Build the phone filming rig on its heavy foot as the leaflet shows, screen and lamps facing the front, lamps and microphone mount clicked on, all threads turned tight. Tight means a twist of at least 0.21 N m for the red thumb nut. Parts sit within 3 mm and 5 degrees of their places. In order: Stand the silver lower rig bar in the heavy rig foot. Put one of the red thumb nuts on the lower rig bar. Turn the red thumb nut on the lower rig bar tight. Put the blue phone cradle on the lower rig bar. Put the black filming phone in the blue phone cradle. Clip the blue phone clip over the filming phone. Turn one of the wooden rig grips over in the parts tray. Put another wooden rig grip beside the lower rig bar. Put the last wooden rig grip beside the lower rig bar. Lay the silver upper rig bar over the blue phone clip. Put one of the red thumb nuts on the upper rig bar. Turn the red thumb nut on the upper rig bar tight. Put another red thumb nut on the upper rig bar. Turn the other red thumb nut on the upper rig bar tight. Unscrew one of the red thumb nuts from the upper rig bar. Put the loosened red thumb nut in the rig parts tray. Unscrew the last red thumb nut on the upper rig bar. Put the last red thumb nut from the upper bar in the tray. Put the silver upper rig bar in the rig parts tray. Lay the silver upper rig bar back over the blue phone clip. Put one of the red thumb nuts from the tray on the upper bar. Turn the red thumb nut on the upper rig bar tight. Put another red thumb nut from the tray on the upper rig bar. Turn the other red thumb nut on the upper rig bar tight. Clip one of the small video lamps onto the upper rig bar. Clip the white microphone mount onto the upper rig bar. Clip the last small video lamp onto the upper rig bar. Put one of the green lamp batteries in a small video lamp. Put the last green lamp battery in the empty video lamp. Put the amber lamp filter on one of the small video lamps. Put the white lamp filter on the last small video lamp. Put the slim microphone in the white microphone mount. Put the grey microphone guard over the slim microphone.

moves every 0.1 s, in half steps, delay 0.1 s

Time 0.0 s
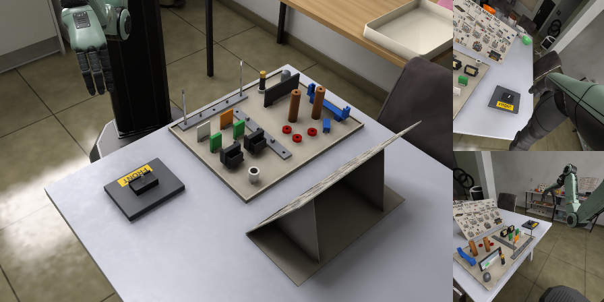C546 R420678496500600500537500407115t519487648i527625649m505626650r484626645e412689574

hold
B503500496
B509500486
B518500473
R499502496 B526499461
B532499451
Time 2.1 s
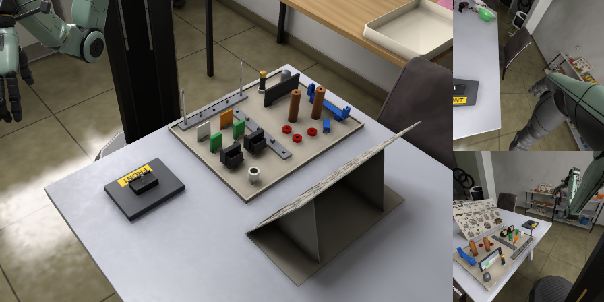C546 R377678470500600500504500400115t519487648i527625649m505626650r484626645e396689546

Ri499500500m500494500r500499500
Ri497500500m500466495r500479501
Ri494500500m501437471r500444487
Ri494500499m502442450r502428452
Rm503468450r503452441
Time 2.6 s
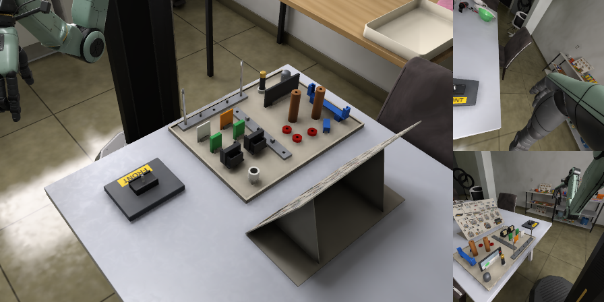C546 R377678470500600500504500400092t519487648i523624649m505571631r484581638e396689546

Rm502490471r502483457
hold
Rm500499497r500499493
Rr500500495
hold
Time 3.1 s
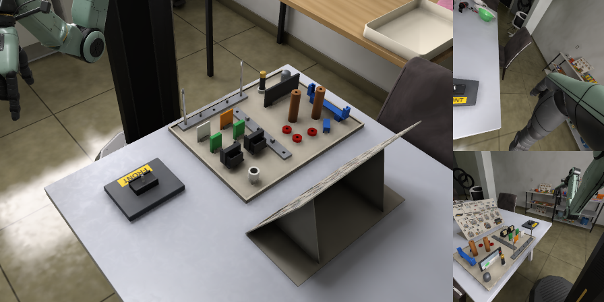C546 R377678470500600500504500400080t520487647i520620650m508552590r486548582e396689546

R500502500e505494509
Re509488517
Re511482521
Re514480524
Re514478524
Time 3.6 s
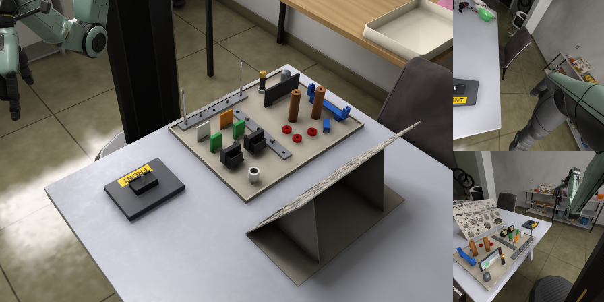C546 R377678470500600500504500400080t520487647i520620650m508552590r486548580e397687549

Re513478522
R500500500e511478521
Re509480519
Re508486513
R500498500
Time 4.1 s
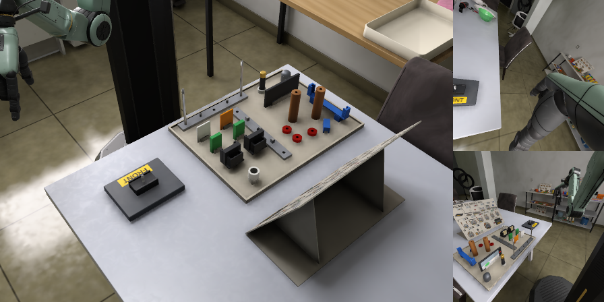C546 R377678470500600500504500400080t520487647i520620650m508552590r486548580e401681554

hold
hold
hold
hold
R500502502e503496506
Re506490511
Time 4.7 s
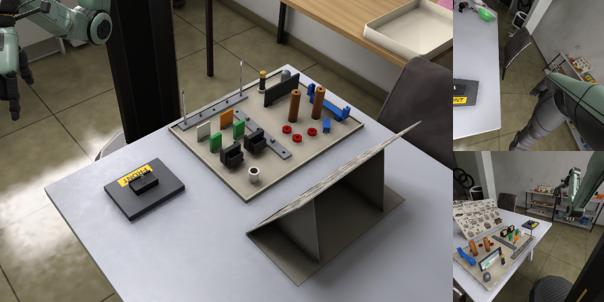C546 R377678470500600500504500400080t520487647i520620650m508552590r486548580e401680555

Re508484513
Re508480515
Re511476519
Re511472521
Re511472521
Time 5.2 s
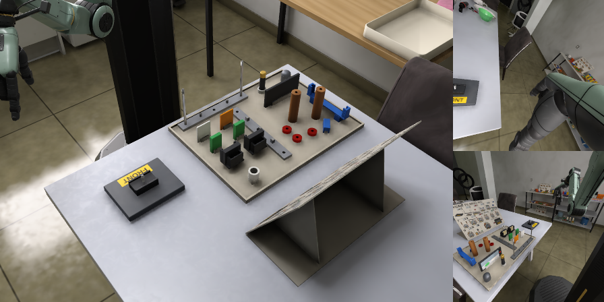C546 R377678470500600500504500400080t520487647i520620650m508552590r486548580e403675559

R500500500e511474519
Re508478515
R500498500e506482511
Re503490506
hold
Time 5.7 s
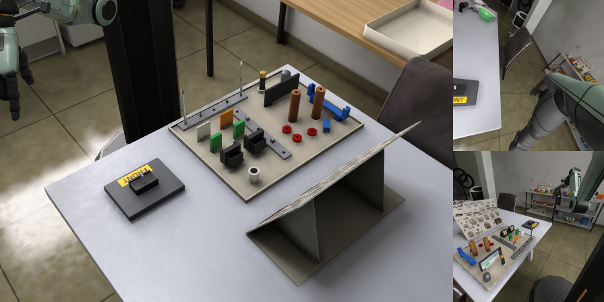C546 R377678470500600500504500400080t520487647i520620650m508552590r486548580e405668563

hold
hold
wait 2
R500500500e503490506
Re506482511
R500502500e508476515
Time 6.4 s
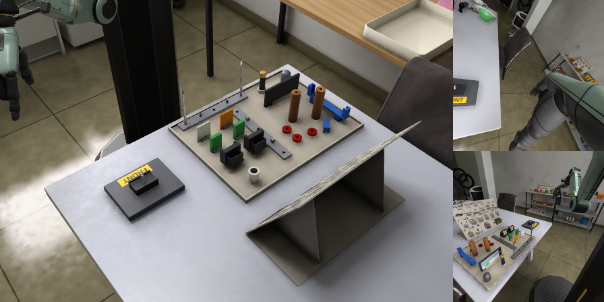C546 R377678470500600500504500400080t520487647i520620650m508552590r486548580e406667564

Re508472515
Re509470517
R502500500e509470517
Re508470515
R500498500e506474511
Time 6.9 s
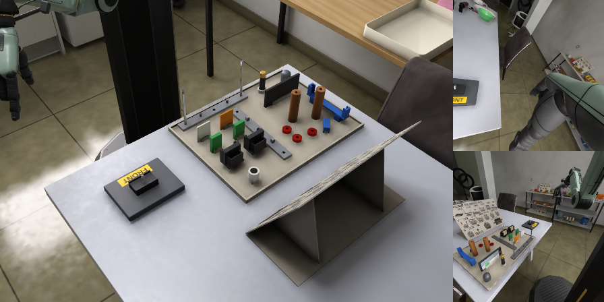C546 R377678470500600500504500400080t520487647i520620650m508552590r486548580e408660567

Re505480509
hold
hold
hold
hold
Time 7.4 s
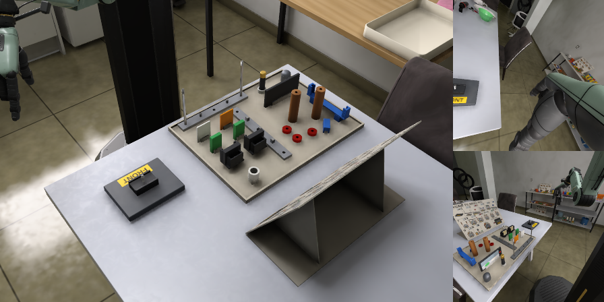C546 R377678470500600500504500400080t520487647i520620650m508552590r486548580e409655569

R517494489t500502501i499499500
R537490478498498502500t500505501i499496500
R563498474499496504500t500508501i500494500
R585512475499496504500t500510501i500495499
R599518483497498505500t500509501
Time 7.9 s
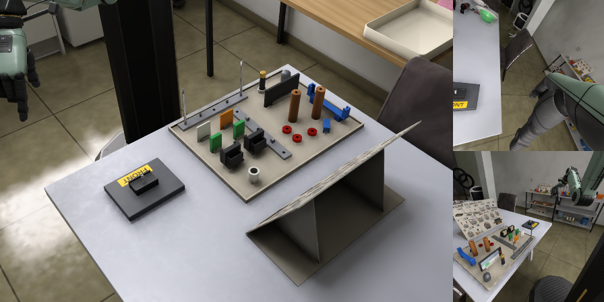C546 R385678466499600499505499400072t519491648i520611652m508552590r486548580e411655568

R605520496496496503500t500506499i500499498
R605524510496496503500t500506499i500497499
R604524519496496503500t500508499i500493499
R603522527t500509499i500491495
R600522533498498502500t500509494i500490489
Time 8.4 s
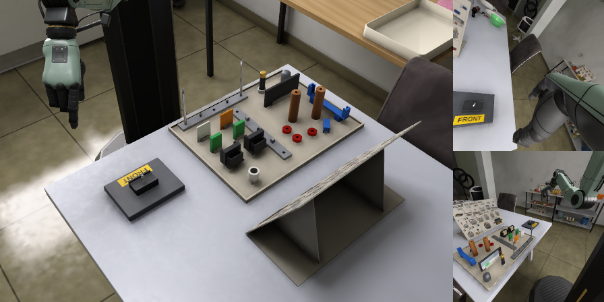C546 R413684466494600497508497400054t520505649i520605650m508552590r486548580e419657577

R597524542498498502500t501510487i502491485
R596526548498496500500t501510483i502491486
R591526553498496500500t502508486i502492492
R588526557t501508493i501491497
R585526564500498500500t500509497i501490499
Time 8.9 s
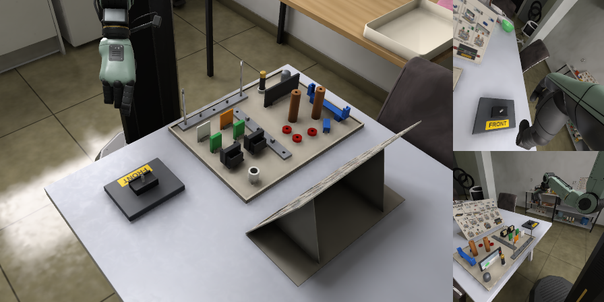C546 R440690478492600495511496401029t522522631i522588631m508552590r486548580e420658591

R579526569498496502500t500509499i501495500
R574528574i501495500
R570530576500498500500t501505500i501496500
R563532579500496500500t500499500i500498499
R557534580500496500500t500496500i500499500
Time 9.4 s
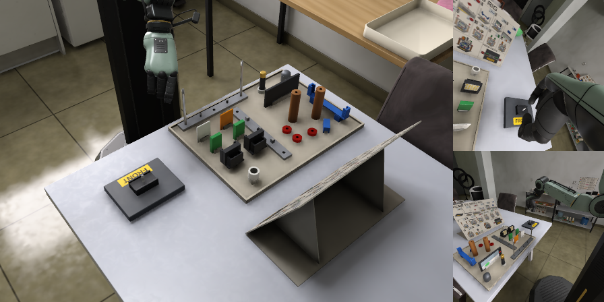C546 R462698497490599493513494401012t522534629i524577631m508552590r486548580e413658601

R549536582t500499500i500499500
R541538583502498502500t500504500
R533544584500498502500
R529552583500498500500t500502499i500497499
R521558574502498500500t501507497i501491497m500500497r500501497
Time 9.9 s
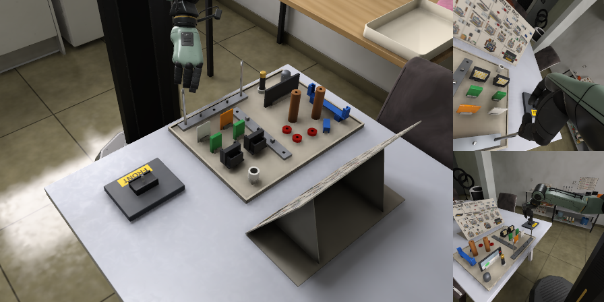C546 R475708520488599491515493401010t522535629i524576630m508552590r486548580e402656603

R511562559502498502500t500501500i500500501m500501500r500501500
R505556536t500503500i500499500m500500499r500500499
R502542516t499498502i499505502m500500502r500500501
R501524504t500499501m500500501
R500508500r500500501
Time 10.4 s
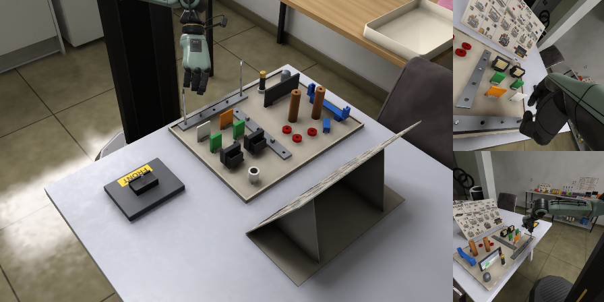C546 R478723533487599490516493402005t522539628i524573630m508552589r486549579e398655600

Rt500499500i500501500
hold
R500500500
R500514502
R499534504502500500500
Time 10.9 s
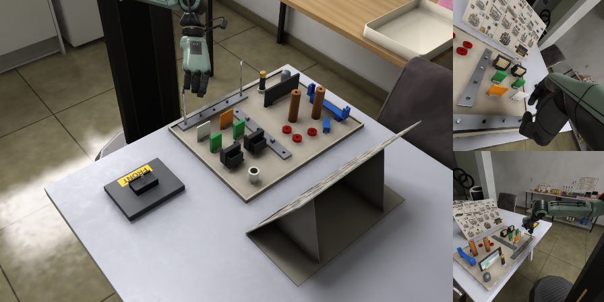C546 R478724533487599491516493402008t522537629i524576631m508553590r486549580e398655600

R498548502
R498556500
R498560500
R498562500
R500560500
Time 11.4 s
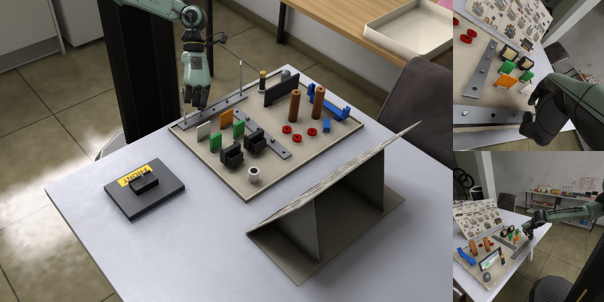C546 R478739534487599492516494402008t522537629i524576631m508553590r486549580e400656599

R500556500
R498544500
R500530502
R500516500
hold
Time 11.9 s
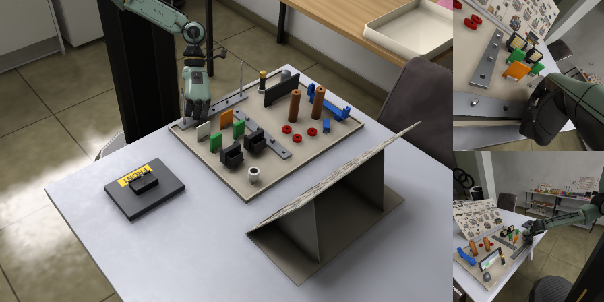C546 R478751534487599492516494402008t522537628i524576631m508553590r486549580e405657597

hold
R496502503
R495498505
R497498505t501499502i500499500
hold
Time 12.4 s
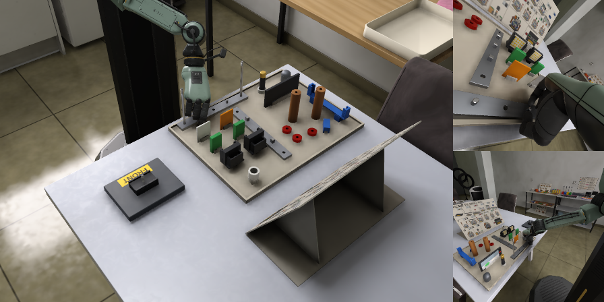C546 R478750534487599492516494402008t522537628i524576631m508553590r486549580e404657597

hold
Rt500499500
Rt500501500i500498500
Rt500504500i501495500
hold
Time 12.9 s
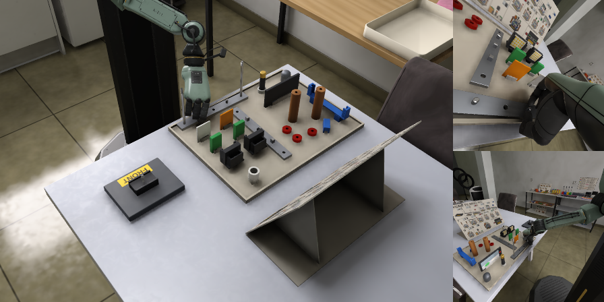C546 R478750534487599492516494402006t522538629i524574631m508553590r486549580e404657597

Rt500503500i500495500
Rt500502500i500495500
Rt500503500i500495500
Rt500503500i501495500
Rt500500499i500499500
Rt501505497i501495497m500500498r500500498
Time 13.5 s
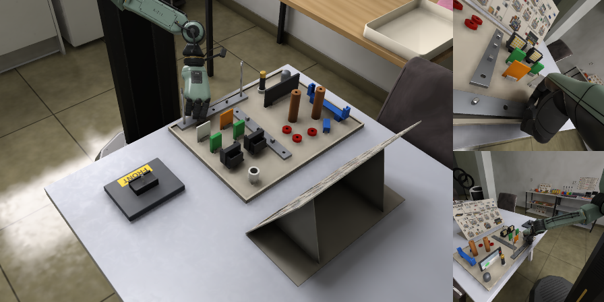C546 R478750534487599492516494402000t522543629i525566631m508553590r486549580e404657597

Rt501512493i502490493m500499496r500500496
Rt502515492i503486491
Rm500500496r500500497
Rt502515493m500500496r500500497
Rm500500496r500500497
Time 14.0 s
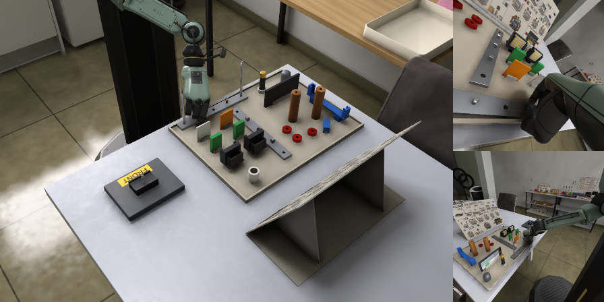C546 R478751534487599492516494402000t522544628i525565630m508552584r486549575e404657597

Rm500500496r500501497
R500496500i503486492m500500496r500501497
R500478500
R499456496m500501497r500501497
R495438479
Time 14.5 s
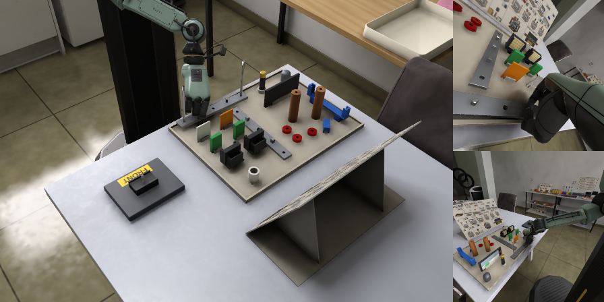C546 R478747534487599492516494402000t522545628i525566630m508552579r486550570e403657597

R491430457
R486436435502498498500m500501499r500501498
R482452422
R477464415
R472472411
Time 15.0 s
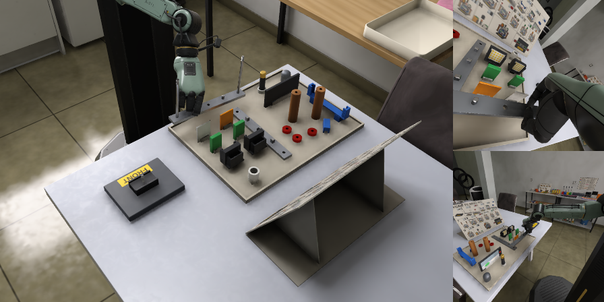C546 R474732519488599493517495402000t522545628i525566630m508554576r486551567e404656602

R464478408
R459482405500500498500
R455484404
R453488404500500498500
R449492407
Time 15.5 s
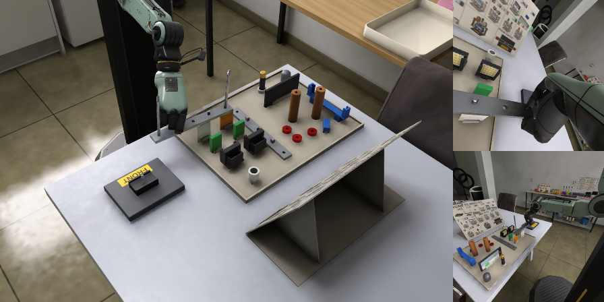C546 R463727493489599494517496402000t522545628i525566630m508554576r486551567e415658599

R445494407500500498500
R442496410
R438500412500498498500
R434504415
R433508419502500500500
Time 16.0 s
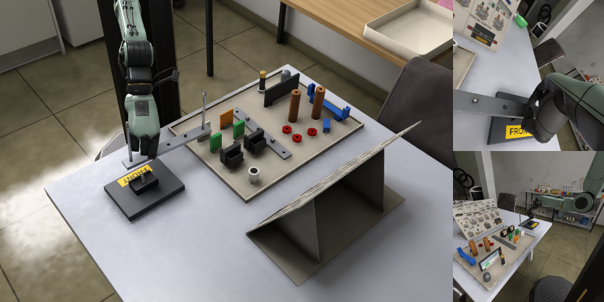C546 R447727468490599494519496402000t522545628i525566630m508554576r486551567e422658585

R437514429
R444518440500500498500
R460522462
R479522481
R493516495
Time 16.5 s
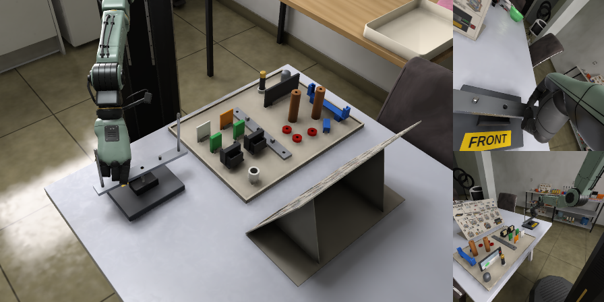C546 R432732452491599495519497402000t522545628i525566631m508554576r486551567e422656568

hold
hold
hold
R502498500502500498500
R502500500501498496500
